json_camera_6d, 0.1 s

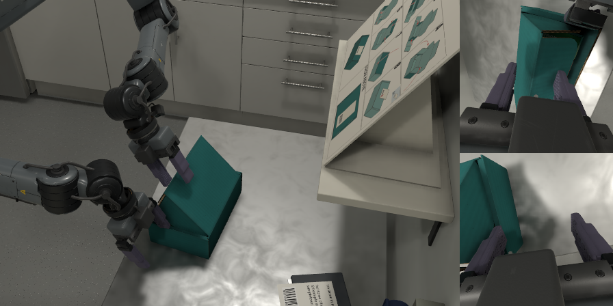R -169 197 1125, 37 68 63, -35 73 -59, 94. L -120 55 1153, 46 76 46, -81 16 56, 55. Base. Camera 990, 1 -73 -68
{"right": {"position": [-0.169, 0.197, 1.125], "rotation": [0.860, 0.004, -0.510, -0.350, 0.731, -0.585], "gripper": 0.094}, "left": {"position": [-0.120, 0.055, 1.153], "rotation": [-0.355, 0.630, -0.691, -0.814, 0.155, 0.559], "gripper": 0.055}, "base": [0.000, 0.000, 0.000]}

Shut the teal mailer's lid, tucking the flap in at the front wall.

{"right": {"position": [-0.173, 0.201, 1.129], "rotation": [0.869, 0.003, -0.495, -0.346, 0.718, -0.604], "gripper": 0.094}, "left": {"position": [-0.127, 0.073, 1.176], "rotation": [-0.353, 0.632, -0.690, -0.814, 0.156, 0.560], "gripper": 0.055}, "base": [0.000, 0.000, 0.000]}
